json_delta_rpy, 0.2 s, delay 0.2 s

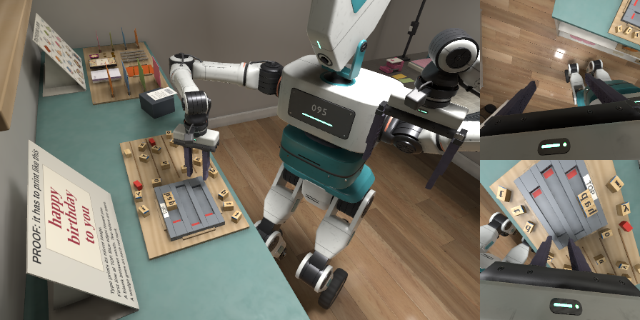R 396 -254 77, 2 0 -100, 42 -91 1, 42. L 280 265 335, 0 0 -100, 0 -100 0, 128. Base. Camera 928 330 779, -61 -48 -63, -64 76 5

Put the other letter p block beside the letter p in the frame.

{"right": {"position": {"x": -22.4, "y": -2.0, "z": -8.0}, "rotation": {"roll": 0.3, "pitch": 0.2, "yaw": -7.0}}}
